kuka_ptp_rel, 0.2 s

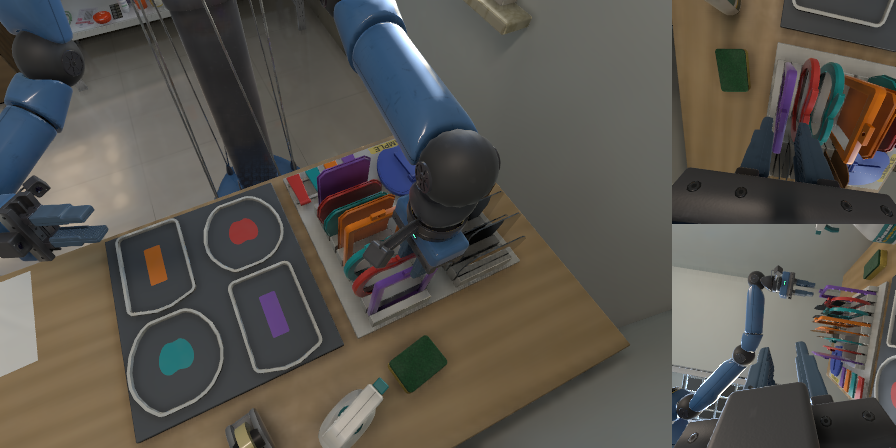R joints 37 11 72 95 -106 -24, 492 -257 295, 35 93 11, 34 -1 -94, 28. L joints -4 47 47 0 -94 98, 689 176 238, 0 0 -100, -100 -7 0, 26. Torso joints 830. Base. Camera 853 -11 741, -46 17 -87, 35 94 0

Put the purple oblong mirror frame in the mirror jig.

R: PTP_REL {A1 0.01, A2 0.07, A3 -0.14, A4 -0.01, A5 -0.01, A6 -0.04}
L: PTP_REL {A1 0.02, A2 0.33, A3 -2.66, A4 -0.02, A5 2.32, A6 -0.02}
